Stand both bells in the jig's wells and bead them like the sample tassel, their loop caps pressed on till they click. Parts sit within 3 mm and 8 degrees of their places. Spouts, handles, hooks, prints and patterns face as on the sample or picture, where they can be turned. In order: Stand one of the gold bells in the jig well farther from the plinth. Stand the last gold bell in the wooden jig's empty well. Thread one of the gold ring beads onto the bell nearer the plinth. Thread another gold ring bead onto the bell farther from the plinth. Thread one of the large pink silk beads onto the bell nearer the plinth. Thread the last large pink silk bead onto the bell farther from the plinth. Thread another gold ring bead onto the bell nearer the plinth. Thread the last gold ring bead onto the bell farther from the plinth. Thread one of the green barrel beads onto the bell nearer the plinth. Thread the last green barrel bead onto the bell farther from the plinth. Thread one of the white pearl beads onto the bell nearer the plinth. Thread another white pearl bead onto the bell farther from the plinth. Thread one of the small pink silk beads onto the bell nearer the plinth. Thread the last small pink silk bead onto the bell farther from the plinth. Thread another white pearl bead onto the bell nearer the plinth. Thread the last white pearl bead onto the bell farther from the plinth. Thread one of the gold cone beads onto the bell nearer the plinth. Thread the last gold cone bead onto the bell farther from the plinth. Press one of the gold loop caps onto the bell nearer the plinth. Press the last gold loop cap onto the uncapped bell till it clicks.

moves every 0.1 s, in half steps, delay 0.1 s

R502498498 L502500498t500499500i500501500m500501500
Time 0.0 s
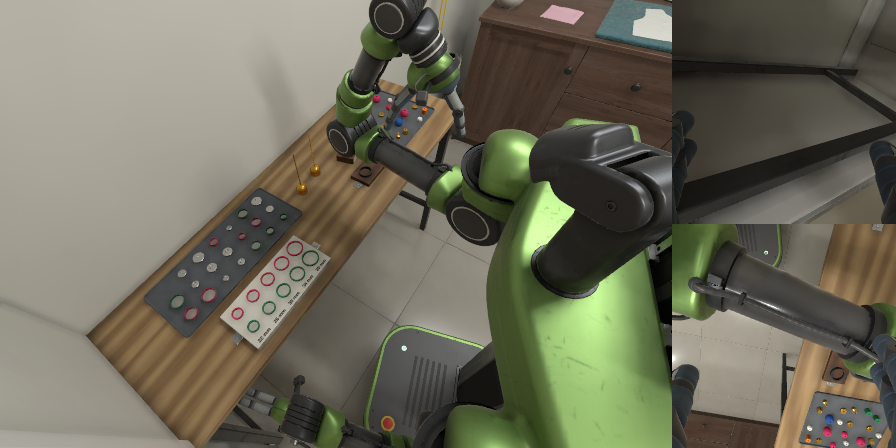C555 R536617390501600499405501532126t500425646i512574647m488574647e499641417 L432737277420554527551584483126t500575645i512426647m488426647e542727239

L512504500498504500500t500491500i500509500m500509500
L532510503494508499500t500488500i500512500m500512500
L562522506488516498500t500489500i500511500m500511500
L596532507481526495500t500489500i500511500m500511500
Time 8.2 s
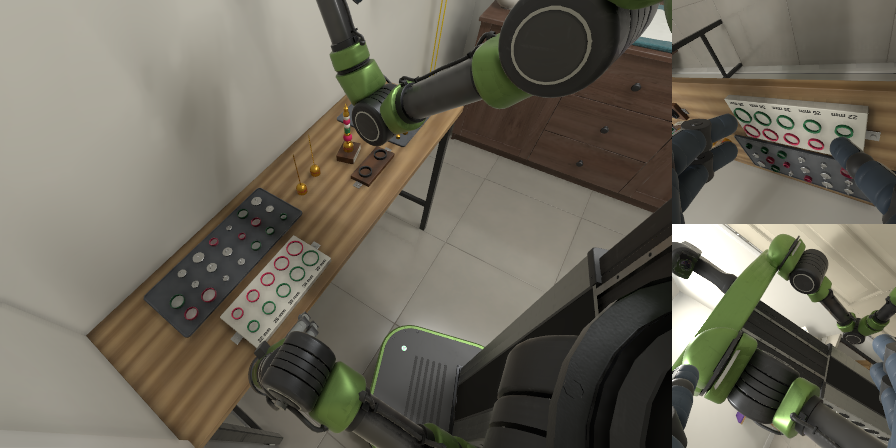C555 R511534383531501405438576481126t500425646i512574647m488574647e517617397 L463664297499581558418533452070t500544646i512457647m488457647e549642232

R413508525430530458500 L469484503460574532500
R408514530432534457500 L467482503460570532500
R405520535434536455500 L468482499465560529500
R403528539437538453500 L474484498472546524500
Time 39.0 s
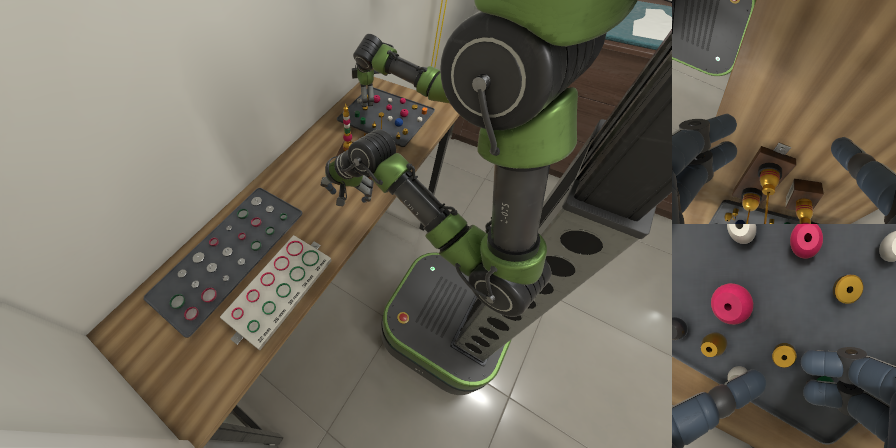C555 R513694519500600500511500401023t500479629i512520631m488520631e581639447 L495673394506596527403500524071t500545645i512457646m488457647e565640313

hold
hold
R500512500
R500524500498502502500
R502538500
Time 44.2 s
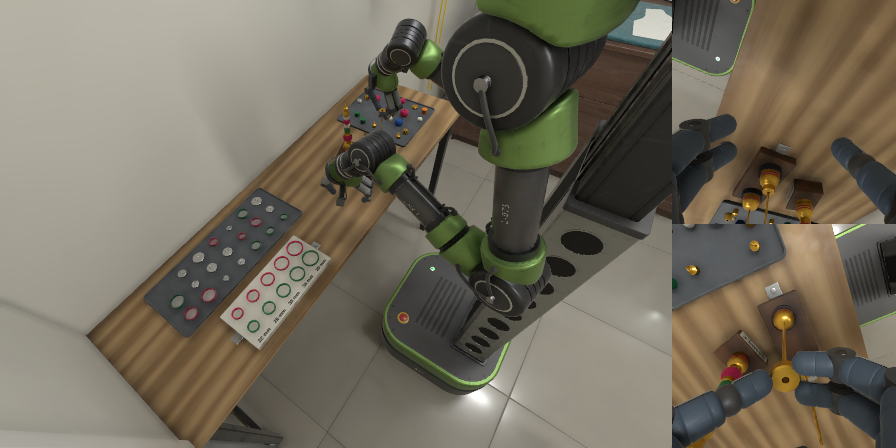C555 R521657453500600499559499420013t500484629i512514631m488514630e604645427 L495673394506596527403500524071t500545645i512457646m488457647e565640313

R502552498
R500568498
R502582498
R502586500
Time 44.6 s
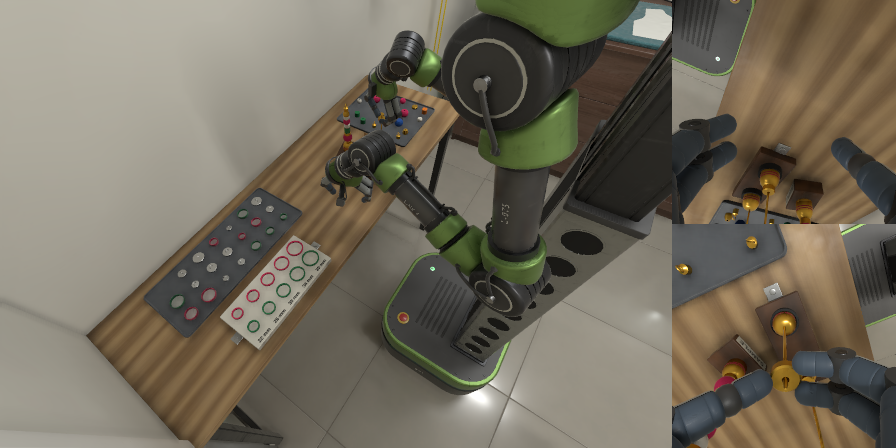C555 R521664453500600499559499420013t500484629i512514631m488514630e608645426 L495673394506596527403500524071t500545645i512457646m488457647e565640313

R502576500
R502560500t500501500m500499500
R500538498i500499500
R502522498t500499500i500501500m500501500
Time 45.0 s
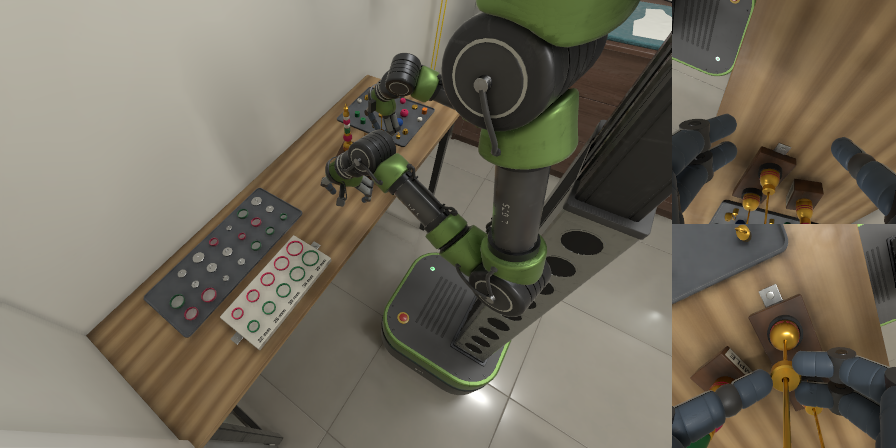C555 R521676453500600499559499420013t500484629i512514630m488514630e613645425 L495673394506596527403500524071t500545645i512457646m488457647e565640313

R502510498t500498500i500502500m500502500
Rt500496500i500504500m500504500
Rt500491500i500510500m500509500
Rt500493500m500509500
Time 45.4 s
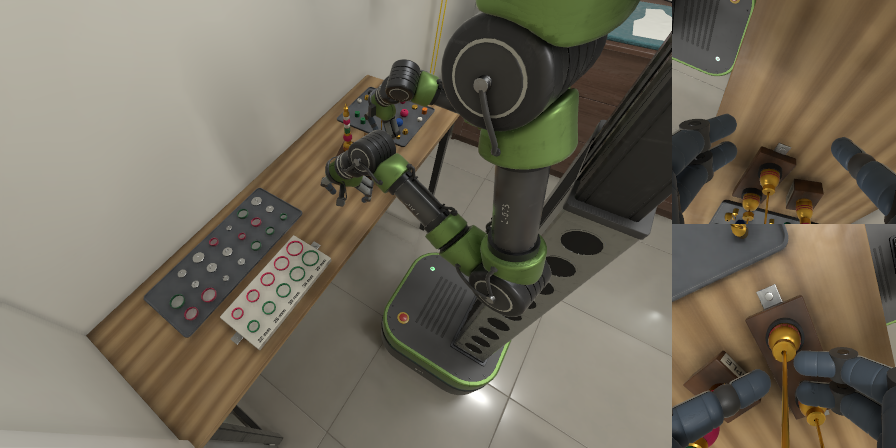C555 R521679453500600500560500420017t500482629i512516631m488516630e614645425 L495673394506596527403500524071t500545645i512457646m488457647e565640313

hold
hold
hold
Rt500493507i500506506m500506506
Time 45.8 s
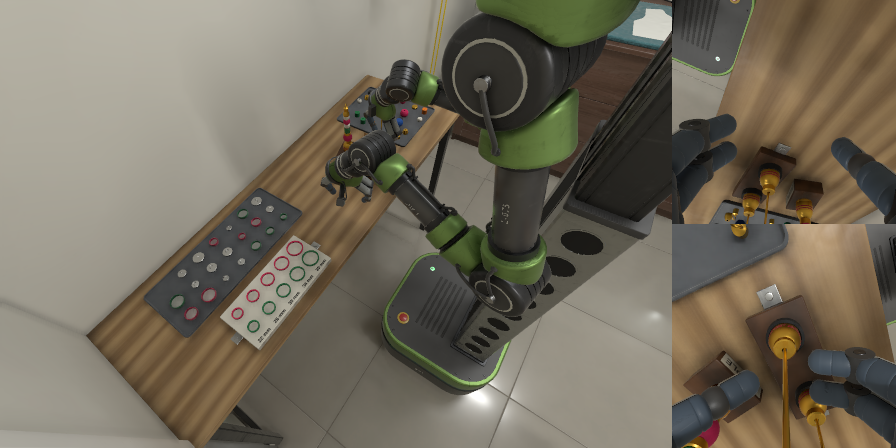C555 R521679453500600500560500420032t500475629i512524631m488524631e614645425 L495673394506596527403500524071t500545645i512457646m488457647e565640313

Rt500478515i500521514m500521514
Rt500461516i500538516m500538516
Rt500461510i500542510m500542510
Rt500474503
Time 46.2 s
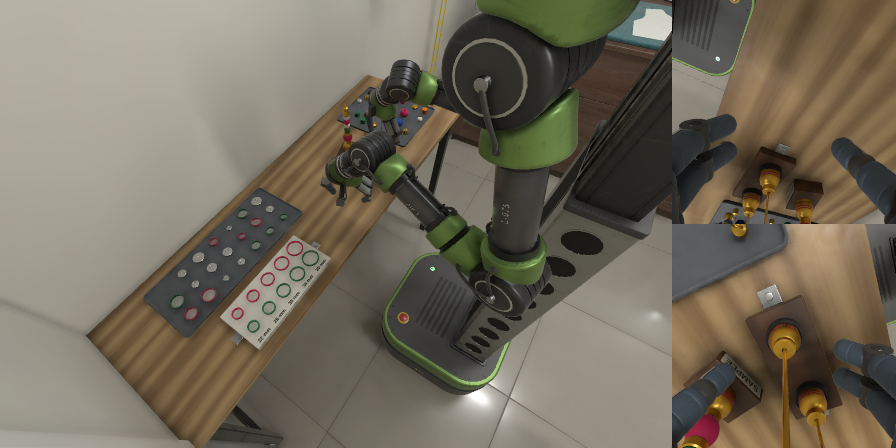C555 R521679453500600500560500420089t500447646i512552647m488552647e614645425 L495673394506596527403500524071t500545645i512457646m488457647e565640313

Rt500485499i500514499m500514499
hold
hold
R502478498t500504500i500496500m500496500
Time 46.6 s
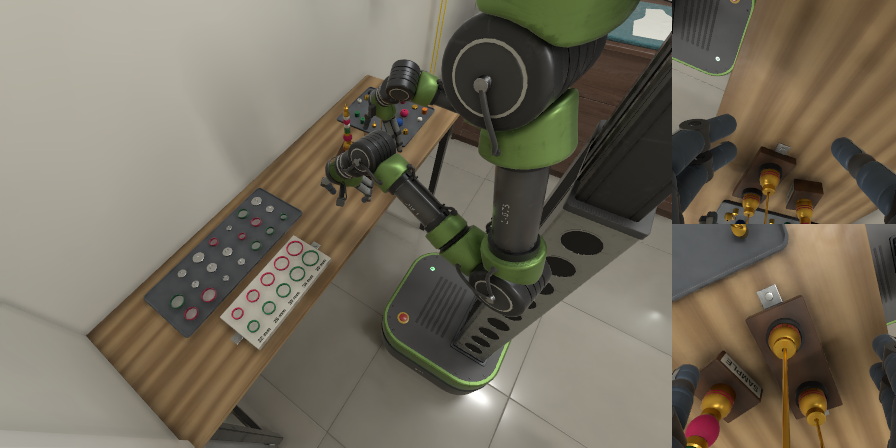C555 R521679453500600500560500420126t500425646i512574647m488573647e614645425 L495673394506596527403500524071t500545645i512457646m488457647e565640313

R502454498t500512500i500488500m500489500
R500418500m500489500
R502390500t500511499i500490499m500490499
R504370503t500511499i500490499m500490499
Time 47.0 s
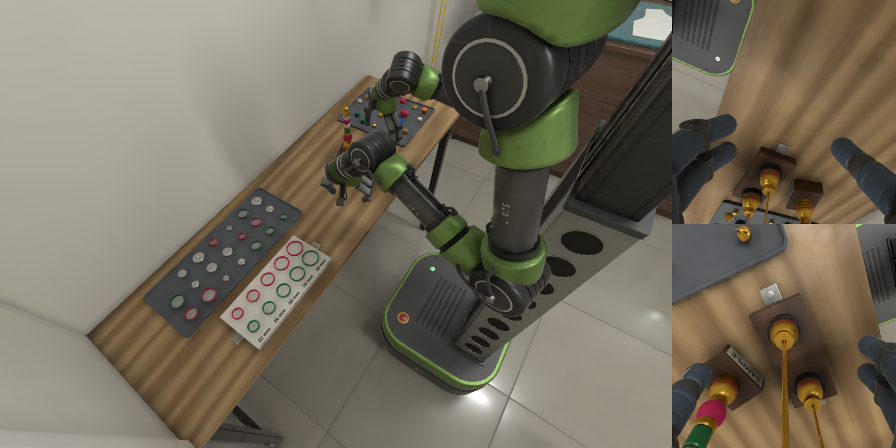C555 R521672453500600500560500420109t500436646i512562647m488563647e612645426 L495673394506596527403500524071t500545645i512457646m488457647e565640313

R508368511t500511500i500490500m500489500
R522404540500504500500t500512500i500489500m500488500
R539452571500508500500t500513500i500488500m500488500
R550506595502512498500t500512500i500489500m500488500
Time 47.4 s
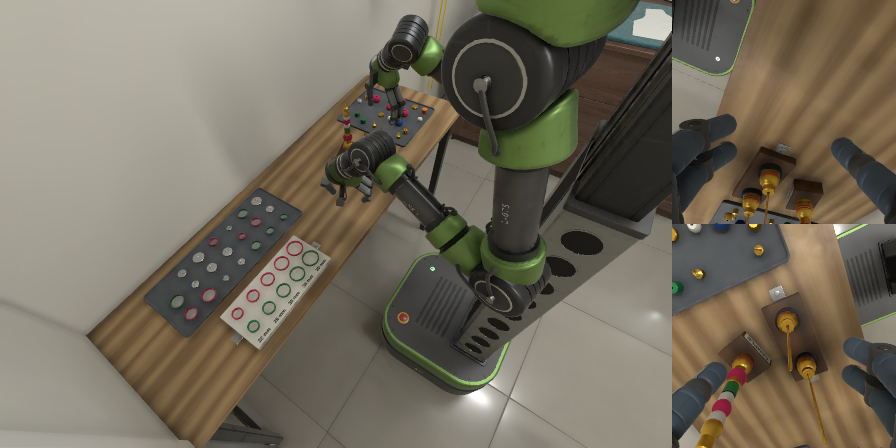C555 R522654456499600500559500419083t500449645i512550647m488550647e604645427 L495673394506596527403500524071t500545645i512457646m488457647e565640313

R556546604502516498500t500512500i500488500m500488500
R556572606502518500500t500512500i500488500m500488500
R554584604500518500500t500512500i500488500m500488500
R552590604500516500500t500512500i500488500m500488500
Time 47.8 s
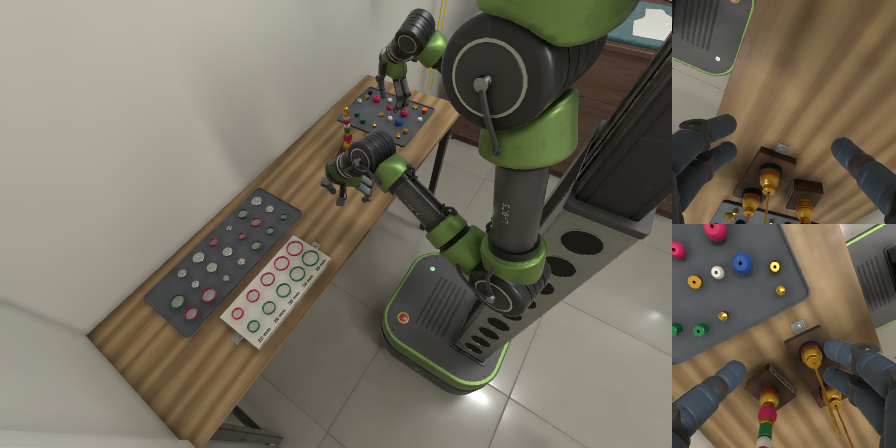C555 R530660472500600500552500415055t500464646i512536647m488536647e608645426 L495673394506596527403500524071t500545645i512457646m488457647e565640313

R551592601502516500500t500502500i500498500m500498500
R553594602502516500500t500507499i500494499m500494499
R553594602502516500500t500501500i500498500m500499500
R553592602502516500500t500507499i500494499m500494499
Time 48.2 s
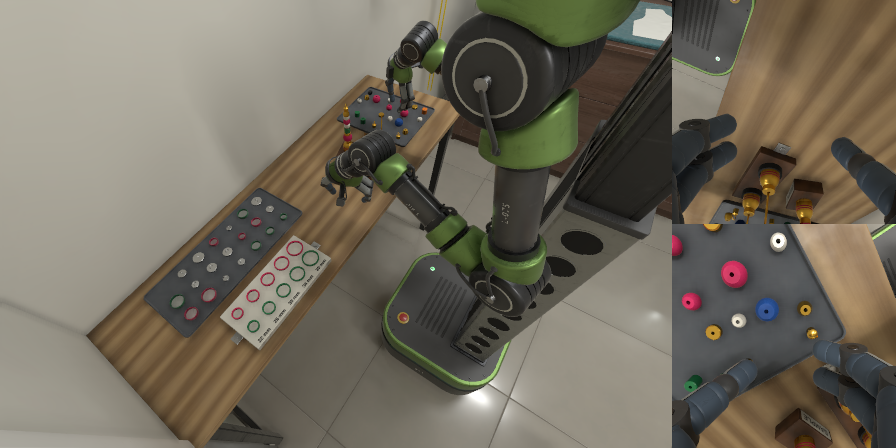C555 R538674488500600499545499411039t500472645i512529647m488528646e611645424 L495673394506596527403500524071t500545645i512457646m488457647e565640313

R549588597502514500500t500501500i500497500m500498500
R542574582502512500500t500504499i500497499m500497499
R533556562502510500500t500510497i500492498m500492498
R520534538t500499501i500499501m500499501
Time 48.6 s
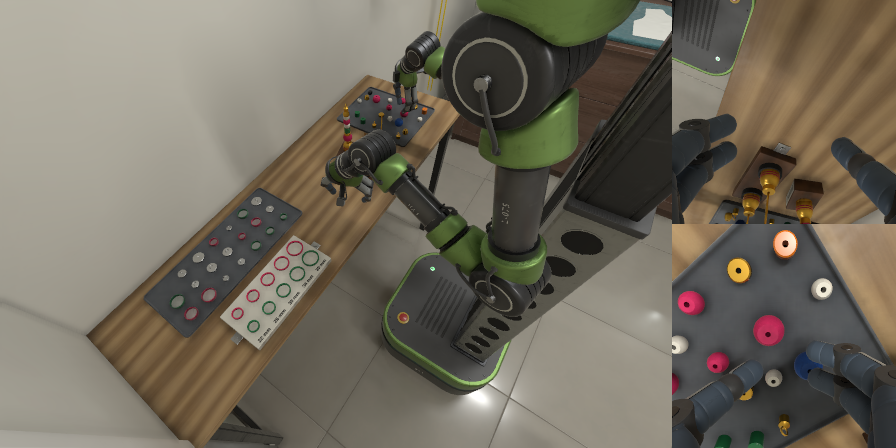C555 R545687502500600499538499407031t500476645i512525646m488525646e610645424 L495673394506596527403500524071t500545645i512457646m488457647e565640313

Ri500501501m500501501
R505506507
hold
Rt500499500
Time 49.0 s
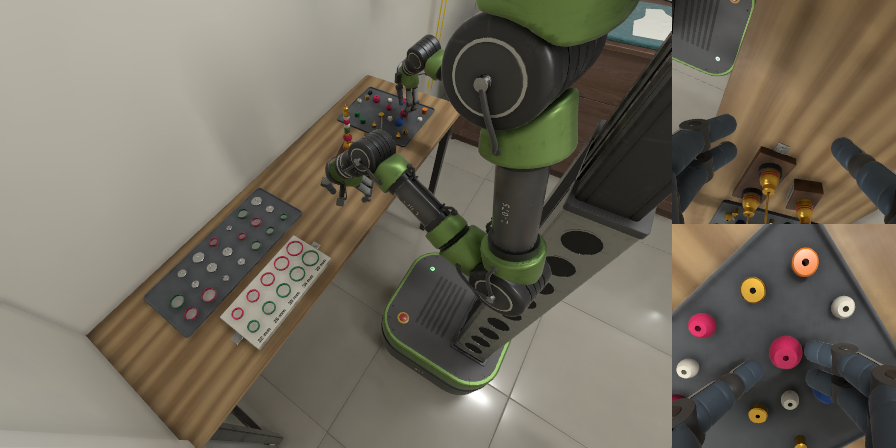C555 R547691506500600500536500407031t500475646i512524647m488524646e609645425 L495673394506596527403500524071t500545645i512457646m488457647e565640313

hold
R500500498
R502508498
R502518498
R502526498
R502528498t500505500i500496500m500496500
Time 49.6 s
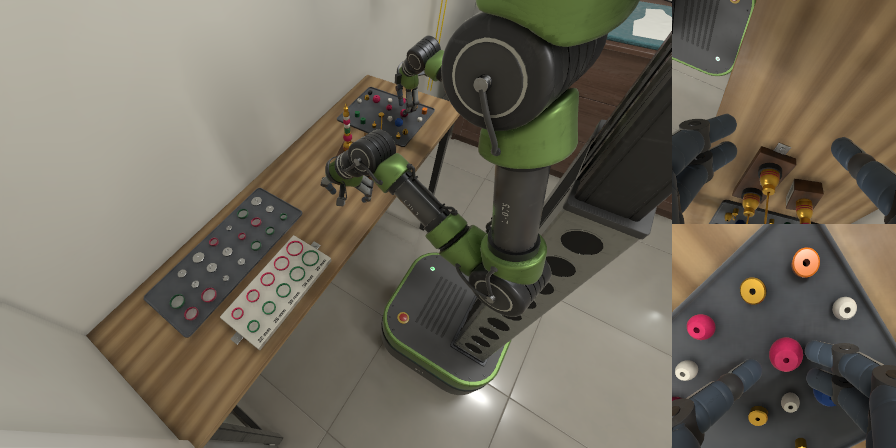C555 R547692506500600500536500407032t500475646i512524647m488524646e609645425 L495673394506596527403500524071t500545645i512457646m488457647e565640313

R502524498i500495500m500495500
Rt500505500i500495500
R500506500t500505500i500495500m500495500
Rt500505500i500495500m500495500
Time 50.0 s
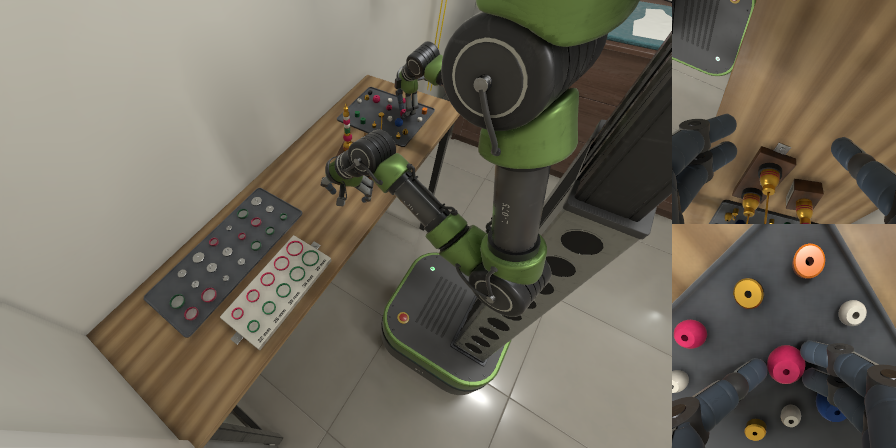C555 R547696506500600500536500407024t500479646i512520647m488520646e610645424 L495673394506596527403500524071t500545645i512457646m488457647e565640313

Rt500502499i500499499m500499499
Rt500503498i500498499m500498499
hold
Rt500504499i500497499m500497499
R500496498
R499480496
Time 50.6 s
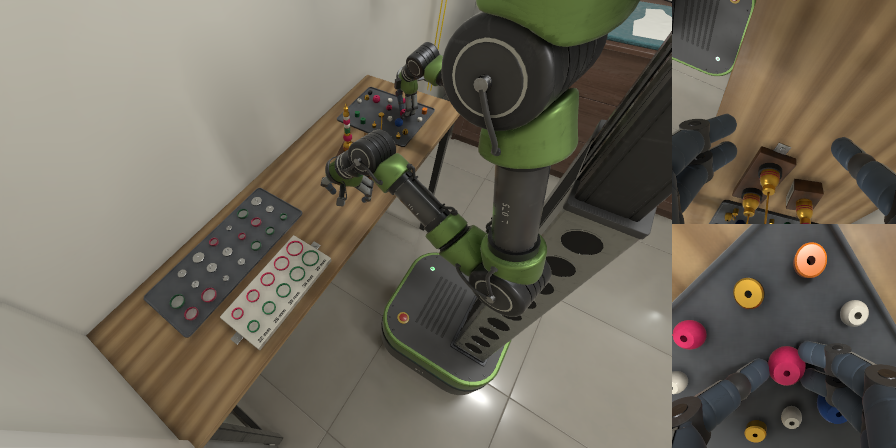C555 R547696506500600500536500407021t500481645i512519646m488519646e609645424 L495673394506596527403500524071t500545645i512457646m488457647e565640313

R496458489502498500500
R485432469502494500500
R472412445500490500500
R460404421500486500500
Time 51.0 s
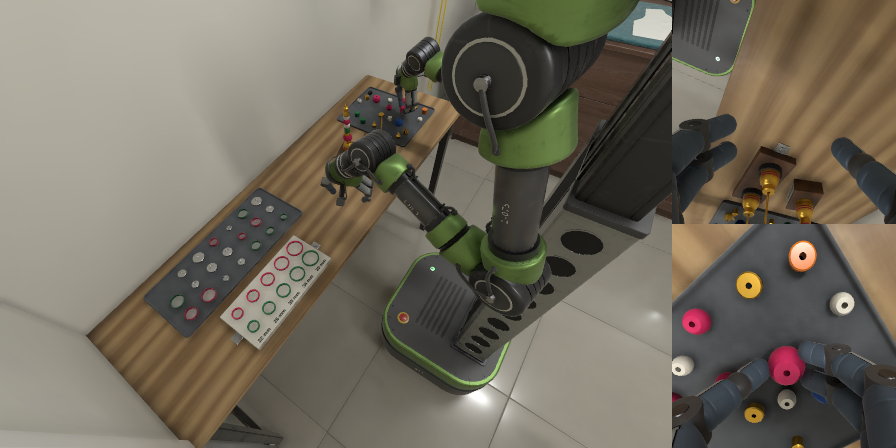C555 R546690504500600501537501407021t500481645i512519646m488519646e610645424 L495673394506596527403500524071t500545645i512457646m488457647e565640313

R452402407500482500500
R449404399500480500500
R446404396498480500500
R446406396498480500500
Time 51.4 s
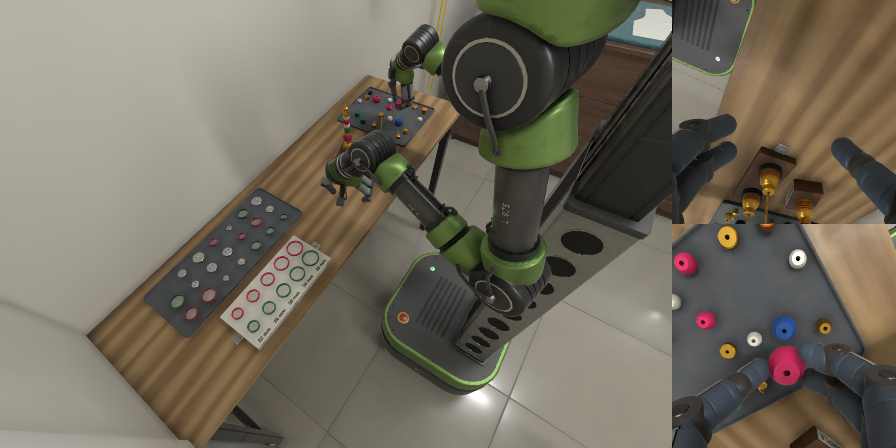C555 R538675490500600501546501411021t500481645i512519646m488519646e611645424 L495673394506596527403500524071t500545645i512457646m488457647e565640313

R444406396498480500500
R444408394498480500500
R444408394498480500500
R442412392498480500500
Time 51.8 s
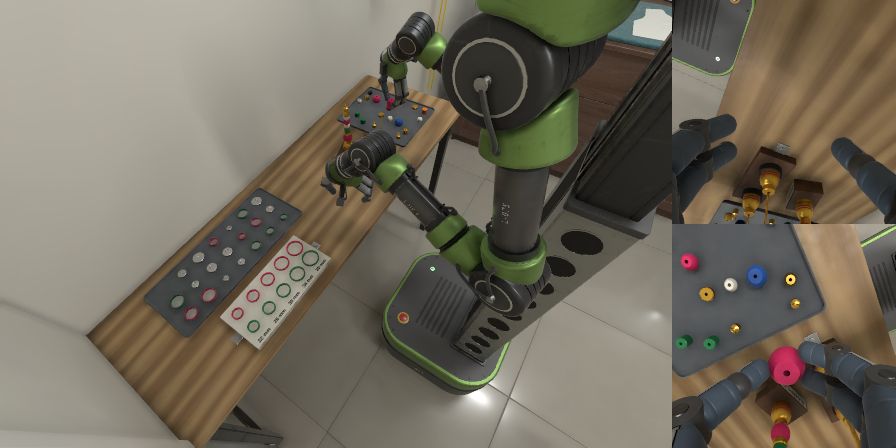C555 R530661474500600501555501416021t500481645i512519646m488519646e609645426 L495673394506596527403500524071t500545645i512457646m488457647e565640313

R443416390498478500500
R440428383498478500500
R438440379498480500500
R435458374498482502500
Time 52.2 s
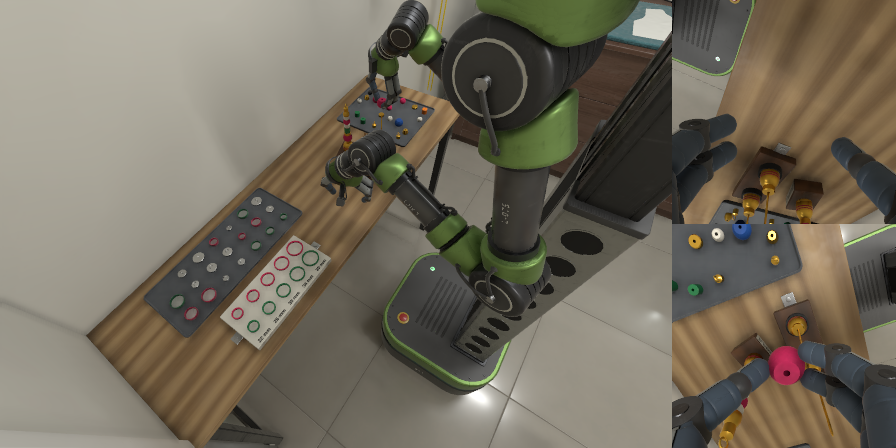C555 R520649458500600501564500423021t500481645i512519646m488519646e599645428 L495673394506596527403500524071t500545645i512457646m488457647e565640313

R435474376500482502500
R444488394500484500500
R459496416500488500500
R474498447
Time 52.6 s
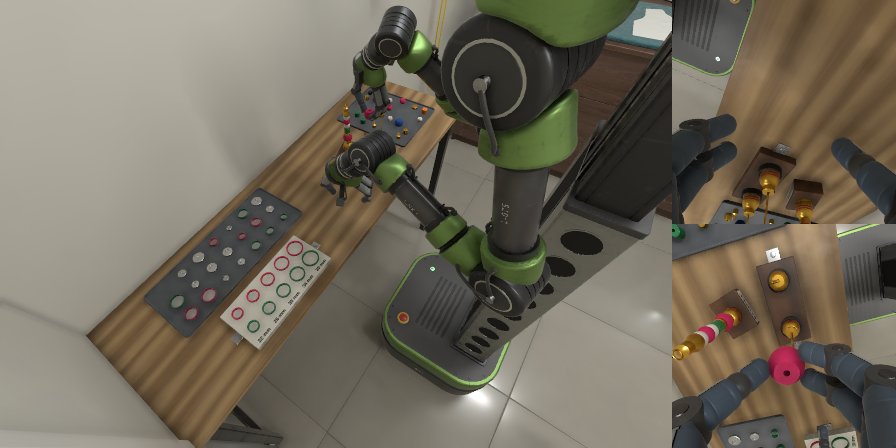C555 R510645440500600501571501429021t500481645i512519646m488519646e590643427 L495673394506596527403500524071t500545645i512457646m488457647e565640313

hold
hold
hold
hold
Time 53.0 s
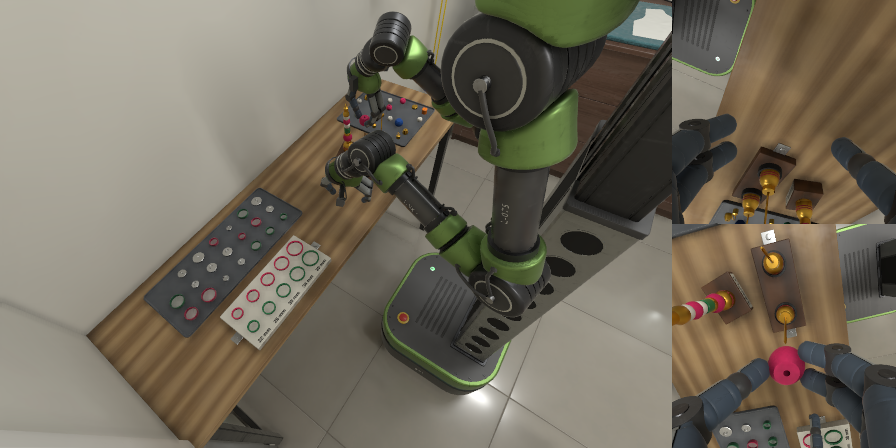C555 R508645435500600501572501431021t500481645i512519646m488519646e587643425 L495673394506596527403500524071t500545645i512457646m488457647e565640313

R504516501498500500500
R504532503
R504544503
R502544502
R502540500500500502500
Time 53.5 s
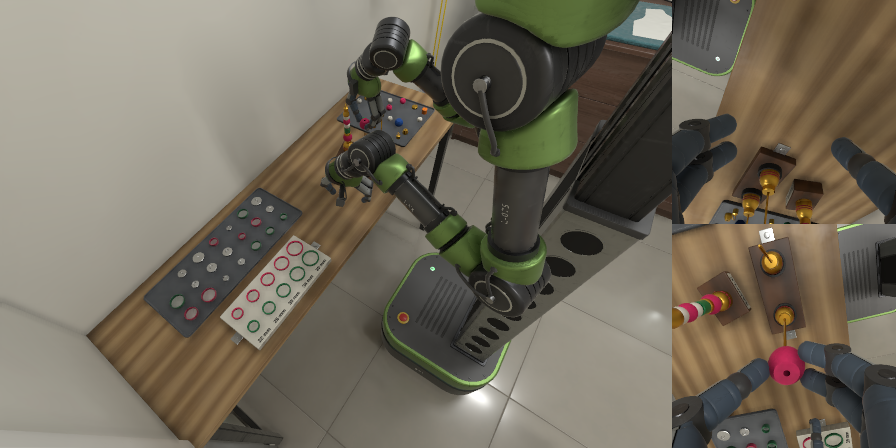C555 R508648435501600500572500431021t500481645i512519646m488519646e589643426 L495673394506596527403500524071t500545645i512457646m488457647e565640313

R502536500
R502546498
R502560498
R502578498
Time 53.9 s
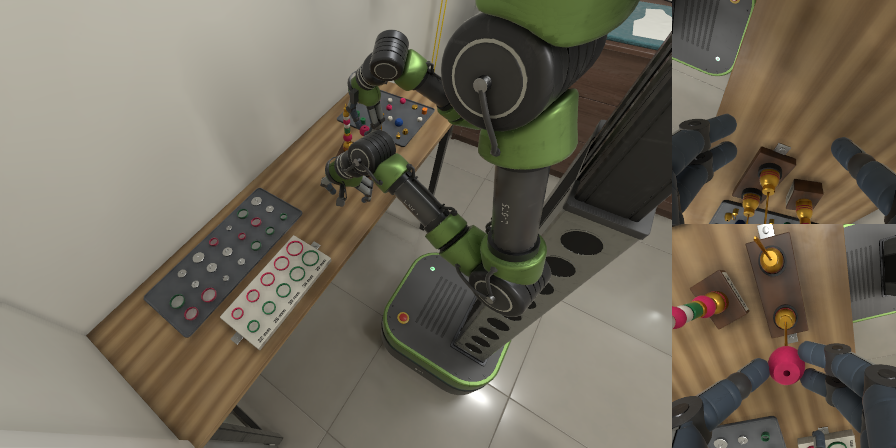C555 R508654435500600500572500431021t500481645i512519646m488519646e593644426 L495673394506596527403500524071t500545645i512457646m488457647e565640313

R502588500
R504594501
R502592500
R502578498
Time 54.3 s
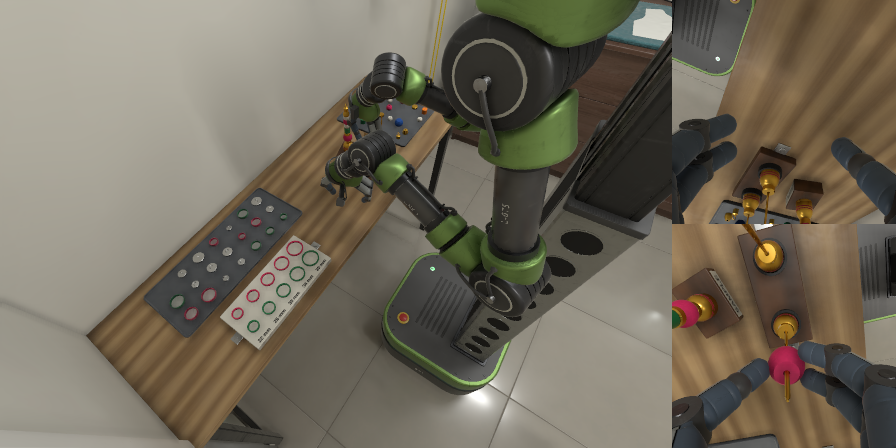C555 R508667435500600500572500431021t500481645i512519646m488519646e599645426 L495673394506596527403500524071t500545645i512457646m488457647e565640313

R502560498t500502500m500498500
R502538498t500501500i500499500m500499500
R502522500t500499500i500501500m500501500
Rt500498500i500503500m500502500
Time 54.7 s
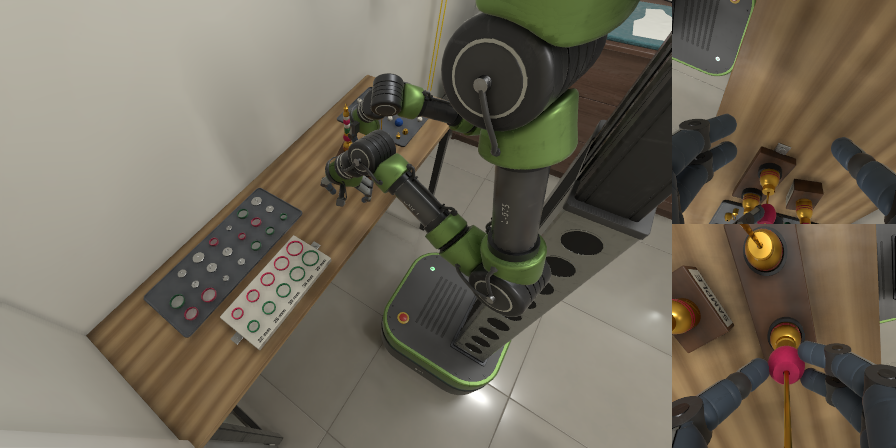C555 R508678435500600500572500431021t500481646i512519646m488519646e603645426 L495673394506596527403500524071t500545645i512457646m488457647e565640313

Rt500497500i500504500m500504500
Rt500496500i500505500m500505500
Rt500494500i500504500
Ri500503500m500503500
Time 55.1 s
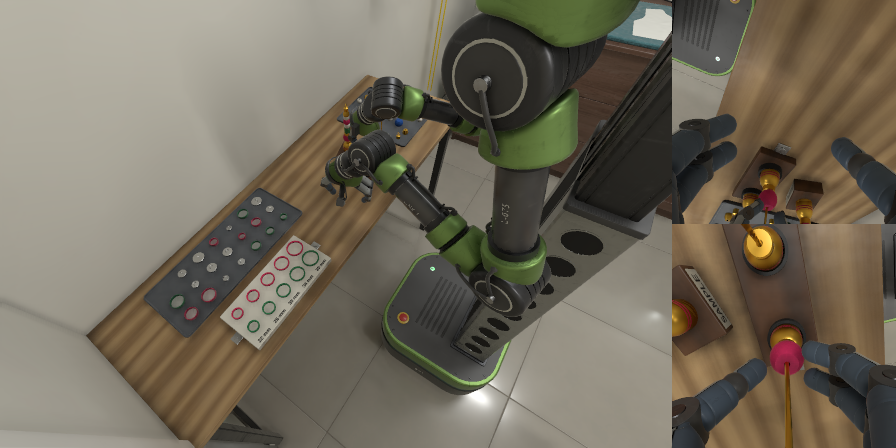C555 R508679436500600500572500431028t500478646i512523647m488523647e604645426 L495673394506596527403500524071t500545645i512457646m488457647e565640313

hold
R502496498
R502480498
R502456498
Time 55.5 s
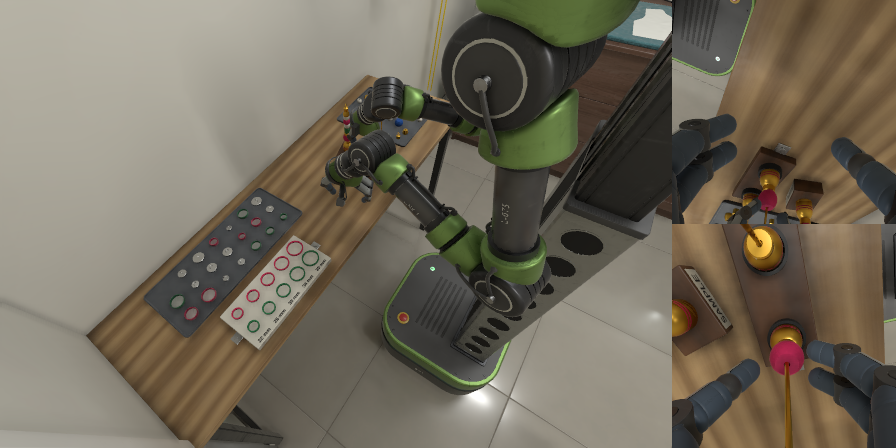C555 R508679435500600500572500431035t500473646i512525647m488526647e604645426 L495673394506596527403500524071t500545645i512457646m488457647e565640313

R502420500
R502390500
R503370505
R506368515t500502500
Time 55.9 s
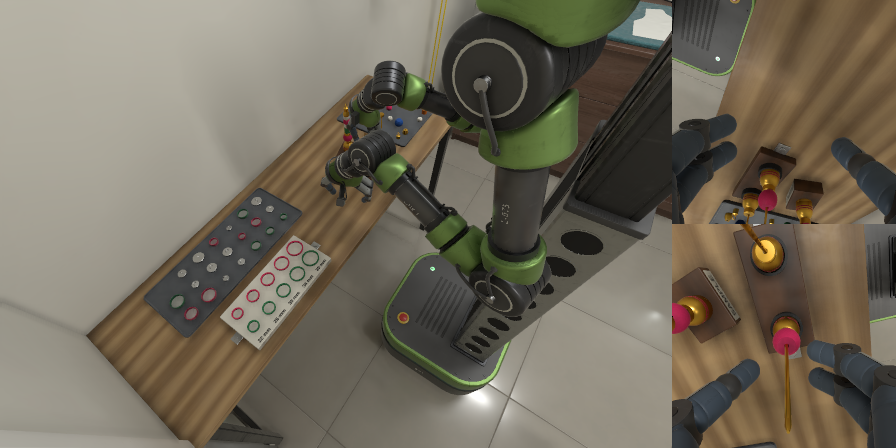C555 R508667436499600500572500431036t500473646i512526647m488526647e601645426 L495673394506596527403500524071t500545645i512457646m488457647e565640313

R510392550500504500500i500499500m500499500
R516426588500510498500
R521464619500514498500
R525490634500516498500
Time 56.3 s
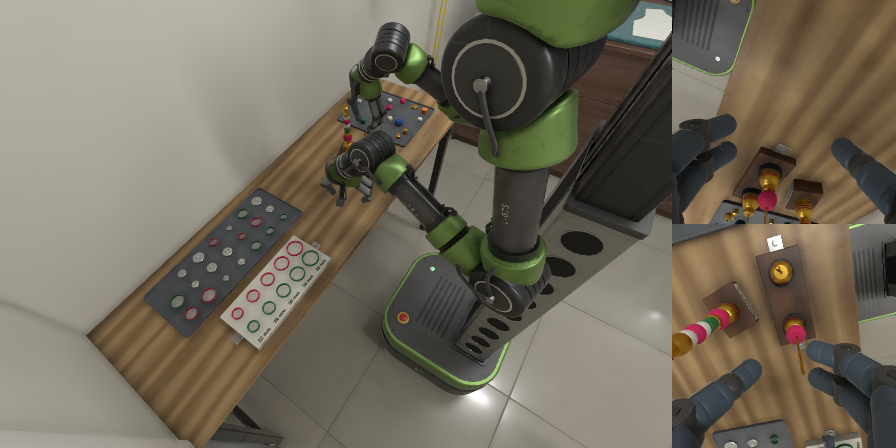C555 R509652443500600500570500429033t500475646i512525647m488525647e593644427 L495673394506596527403500524071t500545645i512457646m488457647e565640313

R526514640500516500500
R526528638502518500500
R525544636502518500500
R523554631502518500500
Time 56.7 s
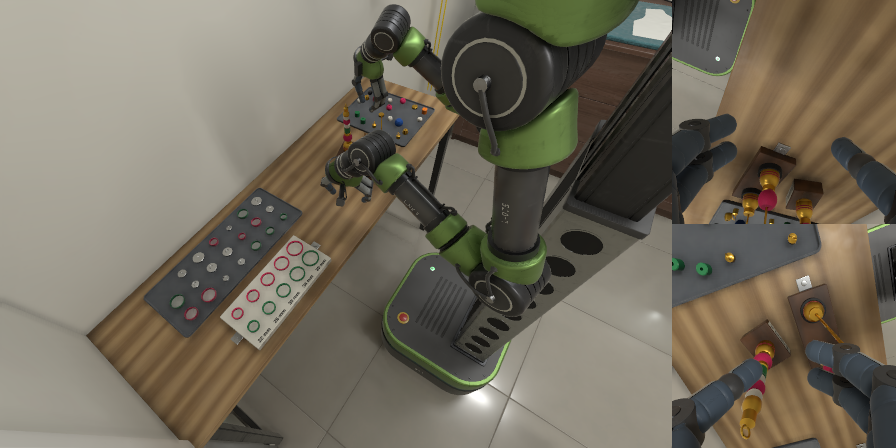C555 R512653464500600499564499423033t500475646i512525647m488525647e593644430 L495673394506596527403500524071t500545645i512457646m488457647e565640313

R524564629502518500500
R522570625502518500500
R523572623502518500500
R523574623502518500500
